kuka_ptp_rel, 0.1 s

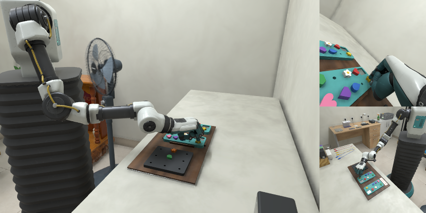R joints 11 26 78 39 -20 -15, 581 -413 38, 55 0 -83, 83 0 55, 0, tips 21 44 80, 17 50 125, 6 43 74, -10 40 66, -23 39 59. Torso joints 438. Base. Camera 244 -1144 452, 23 91 -33, 97 -25 0

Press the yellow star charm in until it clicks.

PTP_REL {A1 -1.43, A2 0.42, A3 2.91, A4 -4.27, A5 -0.80, A6 5.12}
SET_index({index_x -0.2, index_y -0.6, index_z -1.0})
SET_base({forward 0.6, left -0.2, turn_left 0.04})
